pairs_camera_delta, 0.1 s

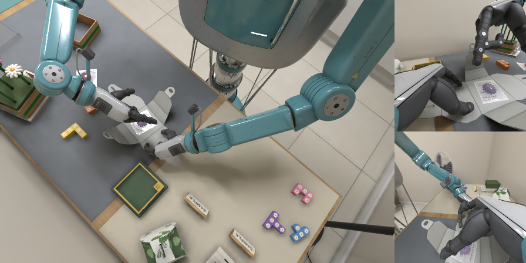R -157 -72 639, 49 -13 86, 60 77 -23, 72, tips 15 -12 123, 15 106 123, 7 43 74. L -131 25 710, -51 -23 83, 73 -62 28, 33, tips 18 -14 124, 16 -79 125, 6 -44 73. Base. Camera 705, 9 -32 -94

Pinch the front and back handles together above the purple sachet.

R: position x=-8 y=-12 z=-1 rotation rx=-2.9 ry=+5.4 rz=+10.1 grip=-1 thumb thumb_x=+0 thumb_y=+0 thumb_z=+0 index index_x=+0 index_y=+0 index_z=+0 middle middle_x=+0 middle_y=+0 middle_z=+0 | L: position x=+1 y=+1 z=+5 rotation rx=+0.0 ry=+0.5 rz=-0.2 grip=+3 thumb thumb_x=-2 thumb_y=+2 thumb_z=+0 index index_x=+0 index_y=-2 index_z=+0 middle middle_x=+0 middle_y=+0 middle_z=-1 | base forward=+0 left=+0 turn_left=+0.0
